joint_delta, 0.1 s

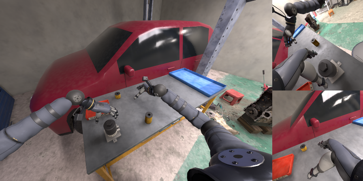R joints 31 45 -26 110 33 -61 86, 622 -228 221, 39 60 -70, 84 -54 0, 96, tips 15 -12 123, 21 106 124, 4 106 125, -13 107 122, -28 104 102. L joints 70 30 -74 93 95 -67 -38, 502 16 175, 0 1 -100, 7 100 1, 96, tips 15 12 123, 21 -106 124, 4 -106 125, -13 -107 122, -28 -104 102. Torso joints 782. Base. Camera 130 -30 656, 73 -29 -62, -36 -93 0

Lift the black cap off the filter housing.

R500500500500501501500500t500500500 L513425510370602350206500t500500500 B500500500
